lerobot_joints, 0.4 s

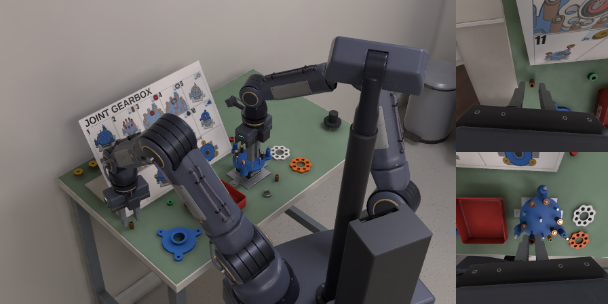R joints -35 36 2 93 -19 65 18, 421 16 110, 0 0 -100, 47 -88 0, 11. L joints 12 17 -15 107 -18 49 -5, 387 391 38, 0 0 -100, 18 -98 0, 27. Torso joints 460. Base. Camera -775 595 1282, 69 -29 -66, -39 -92 0
{"right_j1.pos": -34.7, "right_j2.pos": 36.0, "right_j3.pos": 1.7, "right_j4.pos": 92.7, "right_j5.pos": -19.1, "right_j6.pos": 64.7, "right_j7.pos": 18.4, "right_grip.pos": 10, "left_j1.pos": 11.7, "left_j2.pos": 17.2, "left_j3.pos": -15.1, "left_j4.pos": 106.9, "left_j5.pos": -17.8, "left_j6.pos": 49.0, "left_j7.pos": -4.7, "left_grip.pos": 24, "t1.pos": 459.6, "forward.pos": 0.0, "left.pos": 0.0, "turn_left.pos": 0.0}

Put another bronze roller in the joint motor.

{"right_j1.pos": -34.4, "right_j2.pos": 36.9, "right_j3.pos": 1.4, "right_j4.pos": 93.7, "right_j5.pos": -19.4, "right_j6.pos": 62.7, "right_j7.pos": 18.7, "right_grip.pos": 0, "left_j1.pos": 12.4, "left_j2.pos": 19.0, "left_j3.pos": -15.3, "left_j4.pos": 107.6, "left_j5.pos": -17.7, "left_j6.pos": 46.4, "left_j7.pos": -4.7, "left_grip.pos": 24, "t1.pos": 459.6, "forward.pos": 0.0, "left.pos": 0.0, "turn_left.pos": 0.0}
